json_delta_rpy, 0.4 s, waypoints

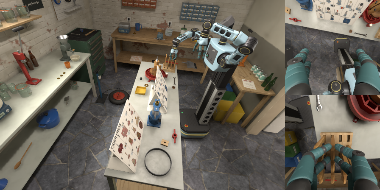R 403 -332 182, 0 0 -100, 97 -22 0, 6, tips 19 -10 131, 19 13 131, -19 11 131, -19 -12 131. L 368 258 533, 0 0 -100, 0 -100 0, 112, tips 19 66 131, 19 -66 131, -19 -66 131, -19 66 131. Base. Camera 875 1337 1022, -5 -75 -66, -100 2 6

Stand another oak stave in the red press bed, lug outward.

{"right": {"position": {"x": 19.1, "y": 30.8, "z": 60.7}, "rotation": {"roll": -0.4, "pitch": 0.1, "yaw": -30.5}, "grip": 0.00, "thumb": {"thumb_x": -0.1, "thumb_y": 7.9, "thumb_z": -3.3}, "index": {"index_x": 0.0, "index_y": -13.5, "index_z": -5.4}, "middle": {"middle_x": 0.0, "middle_y": -13.6, "middle_z": -5.5}, "ring": {"ring_x": 0.0, "ring_y": 12.2, "ring_z": -5.3}}, "left": {"position": {"x": -0.3, "y": -0.1, "z": 0.1}, "rotation": {"roll": 0.0, "pitch": -0.1, "yaw": 0.0}, "ring": {"ring_x": 0.0, "ring_y": 0.1, "ring_z": 0.0}}, "base": {"forward": -0.1, "left": 0.0, "turn_left": 0.0}}
